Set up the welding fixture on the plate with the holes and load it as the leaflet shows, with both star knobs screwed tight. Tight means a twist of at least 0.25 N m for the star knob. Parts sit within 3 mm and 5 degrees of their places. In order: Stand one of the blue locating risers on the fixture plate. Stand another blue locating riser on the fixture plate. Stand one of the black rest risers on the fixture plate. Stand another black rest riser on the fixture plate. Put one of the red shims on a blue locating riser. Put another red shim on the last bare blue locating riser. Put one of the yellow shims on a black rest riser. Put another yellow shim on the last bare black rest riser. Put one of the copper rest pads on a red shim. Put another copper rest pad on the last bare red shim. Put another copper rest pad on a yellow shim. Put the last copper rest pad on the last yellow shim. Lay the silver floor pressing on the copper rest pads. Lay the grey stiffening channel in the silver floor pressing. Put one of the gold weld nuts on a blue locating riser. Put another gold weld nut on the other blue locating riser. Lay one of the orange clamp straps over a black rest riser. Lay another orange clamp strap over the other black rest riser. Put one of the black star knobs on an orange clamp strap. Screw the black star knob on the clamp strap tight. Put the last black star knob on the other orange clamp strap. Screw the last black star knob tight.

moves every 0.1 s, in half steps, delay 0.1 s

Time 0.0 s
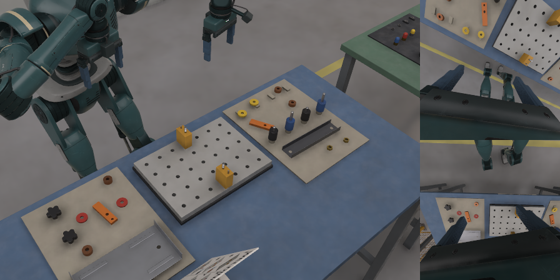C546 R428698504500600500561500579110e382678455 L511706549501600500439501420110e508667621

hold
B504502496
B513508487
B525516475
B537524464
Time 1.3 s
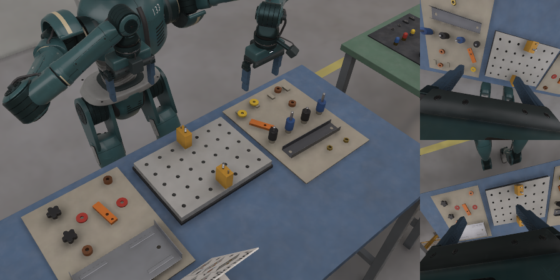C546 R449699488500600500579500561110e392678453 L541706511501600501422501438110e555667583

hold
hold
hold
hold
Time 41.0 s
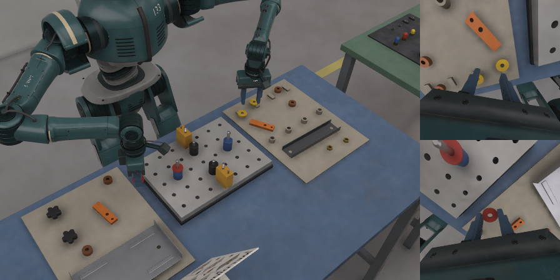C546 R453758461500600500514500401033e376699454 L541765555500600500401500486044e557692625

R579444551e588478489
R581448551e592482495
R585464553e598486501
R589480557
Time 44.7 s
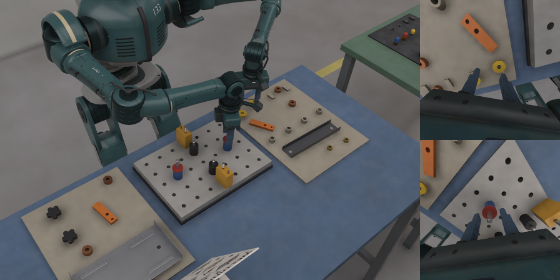C546 R518757502501600500514500401044e448700475 L539766552500600500401500486044e558692623

R420448471500500500503 L478510484
R406456469 L488504492
R400468467
R396476467502500502495
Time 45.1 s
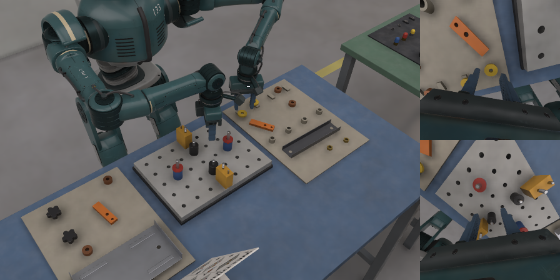C546 R504748497501600500514499401047e436695464 L535767550501600500401501486044e560693617

R396492465502502502494
R396512465
R396528465500500502500
R398534465
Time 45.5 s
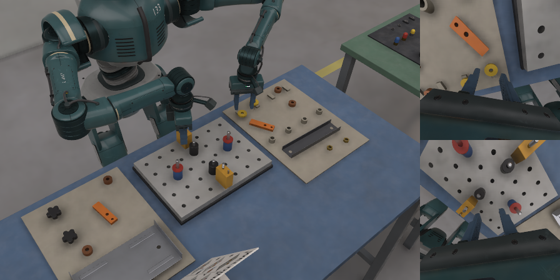C546 R480746489501600500513500401041e416694455 L535767550501600500401500486044e560693618

R398536465
R400536467
R398536467500500502503
R400534467
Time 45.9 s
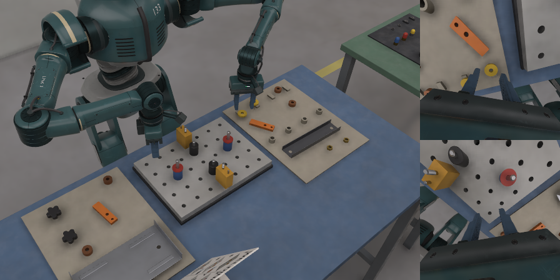C546 R459754482501600500514500401041e393697452 L535767550500600500401500486044e560693618

R400534467
R400536469500500502496
R400538471
R406540475
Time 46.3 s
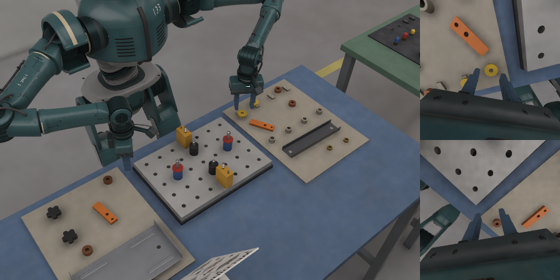C546 R438761476500600500513500401040e369699456 L535767550500600500401500486044e560693618

R424538479
R450534487
R476524494
hold
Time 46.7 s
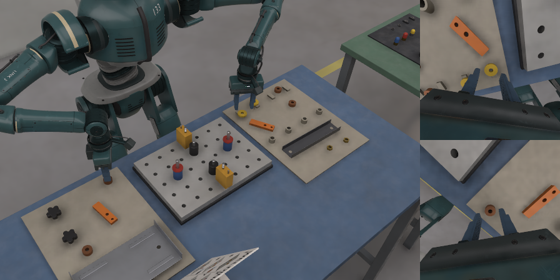C546 R425769472500600500513500401040e352698464 L535767550501600500401501486044e560693618

hold
hold
L498516500
R500500500 L496530500
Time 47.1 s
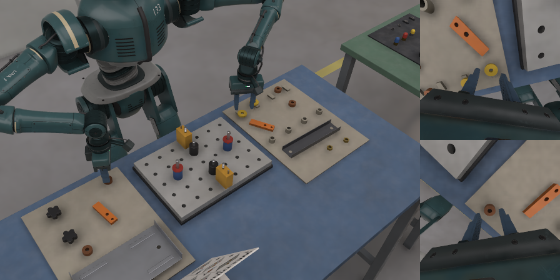C546 R424769472500600500513500401040e352698465 L535767550501600500401501486044e560693618

L496536500
L498532500500500500460e502504488
L498522500500500500460
L500508500500500500460
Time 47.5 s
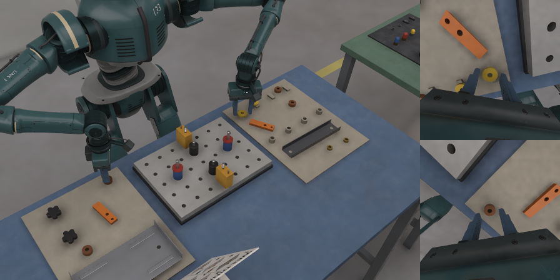C546 R424769472500600500513500401040e352698465 L535774550500600500401500486044e560695616

hold
L500500500500500500460
L500500500
L500496500
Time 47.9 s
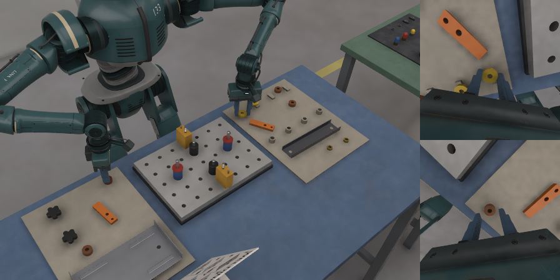C546 R424769472500600500513500401040e352698465 L535775550501600500401501486032e560695615

L498480498
L492460490
L472444466
L453438442
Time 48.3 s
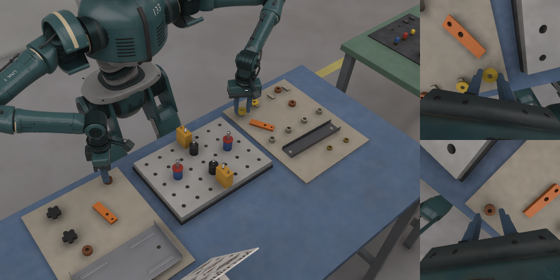C546 R424769472500600500513500401040e352698465 L534771549501600500401501486032e560694615

L437442423
L433452417500500502500e503482388
L431456415e493478386
L429458415e485480388
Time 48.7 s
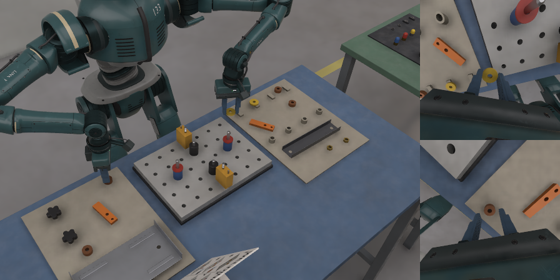C546 R424769472500600500513500401040e352698465 L521758533501600500401501486032e561691596

L429458415e473482386
L429460415e469482396
L431460415e459484398
L431466417500500502500e453488404
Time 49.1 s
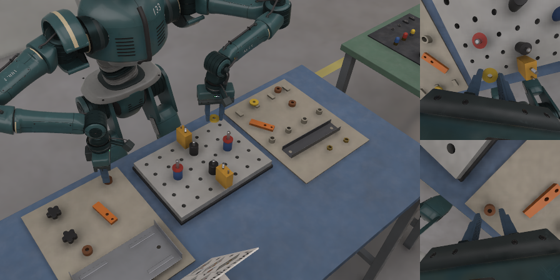C546 R424770472500600500513500401040e352698465 L507750515501600500401501486032e557686573

L433496421e449498411
Re500496498 L441528431
L462542454
L484538478
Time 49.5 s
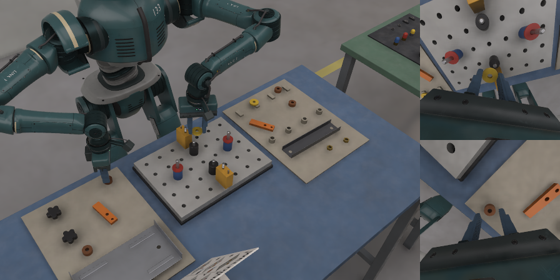C546 R424769472500600500513500401040e352698465 L494750499500600501401500486032e546686554

L496526494
hold
hold
hold
hold
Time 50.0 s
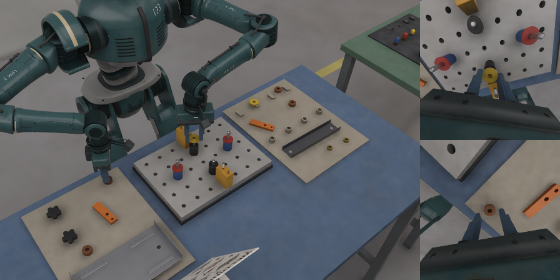C546 R424769472500600500513500401040e352697464 L493754498500600500401500486032e544689551

hold
L502500500
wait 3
L500508502
L498516502
L498522502
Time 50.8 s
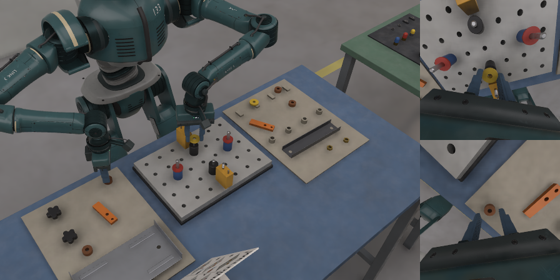C546 R424769472500600500513500401040e352697464 L493755498500600500401500486032e544689551

L500524500
L500524500
L500520500
L500512500
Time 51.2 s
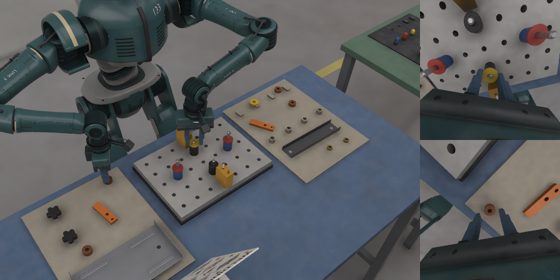C546 R424769472500600500513500401040e352697464 L493760498500600500401500486032e544692551

hold
hold
L500502500500500500515
L500502500500500500512
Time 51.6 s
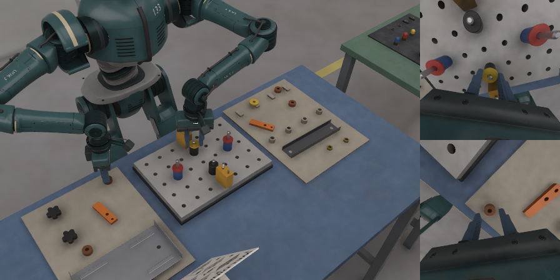C546 R424769472500600500513500401040e352697464 L493761498500600500401500486032e544693551

hold
hold
L500490500
L500472502
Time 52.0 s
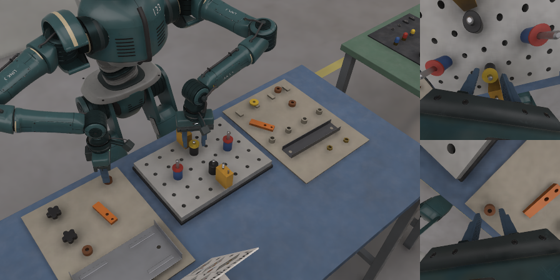C546 R424769472500600500513500401040e352697464 L493761498500600500401500486047e544693551

L510446510
L524424526
L540432546
L555464567e549474579
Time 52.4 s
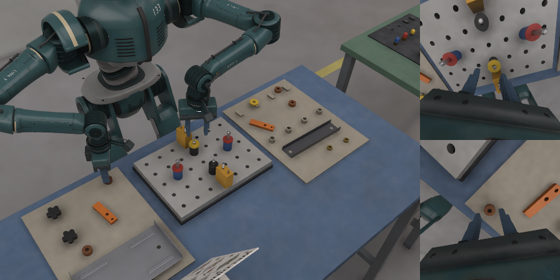C546 R424769472500600500513500401040e352697464 L496749502500600500401500486044e546688554

L565496579e553490595
L569516585e547506598
L571524585e541508604
L571528585
